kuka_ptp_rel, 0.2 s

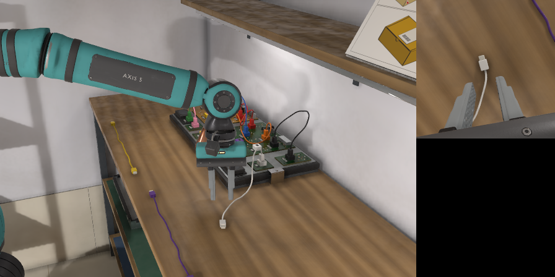R joints 37 0 108 -12 73 -80, 499 -385 70, -12 -15 -98, -72 69 -2, 30. Base. Camera -136 -1010 616, 63 66 -41, 72 -69 -1

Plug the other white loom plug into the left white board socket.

PTP_REL {A1 0.03, A2 0.03, A3 0.09, A4 0.14, A5 -0.05, A6 -0.29}
